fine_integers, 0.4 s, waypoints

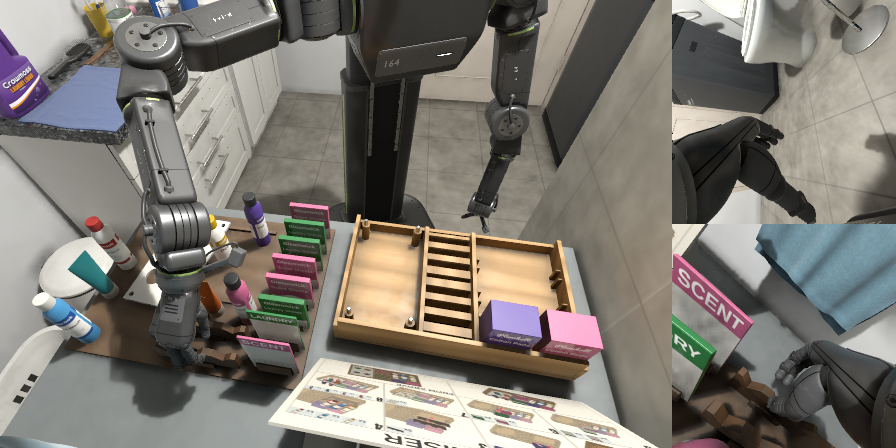R 556 -517 863, 1 0 -100, 91 -41 1, 22, tips 13 22 104, 20 56 105, 5 56 105, -8 34 56, -17 33 50. L 83 318 392, -47 -15 -87, 25 -97 3, 81, tips 13 10 103, 18 -89 104, 3 -90 105, -11 -90 102, -24 -88 86. Base. Camera 822 -338 1428, -62 12 -78, 24 97 -4
55560,-51713,86270,26364,17067,129,2165,1269,2211,10423,1988,5639,10512,545,5632,10507,-840,3361,5591,-1748,3311,5023,8333,31826,39184,29313,3552,-7627,8060,1264,1037,10329,1774,-8904,10425,332,-8954,10525,-1054,-9009,10211,-2366,-8788,8574,0,0,0

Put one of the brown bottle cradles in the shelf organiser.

55535,-51733,85266,26345,17029,141,2221,1280,2148,10454,1997,5722,10522,466,5640,10513,-847,3366,5629,-1721,3312,5024,8323,31831,39181,29315,3553,-7607,8060,1263,1032,10331,1775,-8903,10426,331,-8953,10525,-1055,-9009,10211,-2367,-8788,8574,-15,5,1
